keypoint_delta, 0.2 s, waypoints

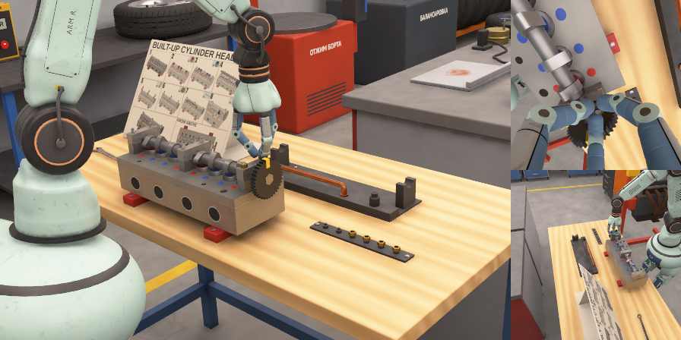R -21 489 1289, 1 100 0, 98 -1 -18, 8, tips 0 -10 145, 13 2 146, -11 6 146. Base. Camera 655, -2 38 92, 100 6 0

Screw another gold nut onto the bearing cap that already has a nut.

R502503500511499508486499493t500501500i494502499m505497498 B500500500
